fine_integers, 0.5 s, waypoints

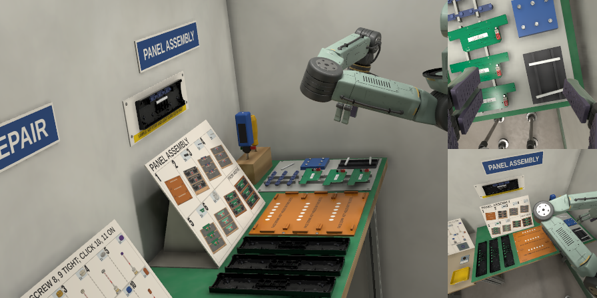R 565 -182 175, 30 6 -95, -9 -99 -9, 92. Base. Camera -59 1842 694, 45 -85 -27, -89 -44 -13
56502,-18206,17476,-30287,1518,-4676,9194,0,0,0

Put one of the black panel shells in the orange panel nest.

70435,-16613,14123,-26476,4210,-12225,9193,-30,10,0
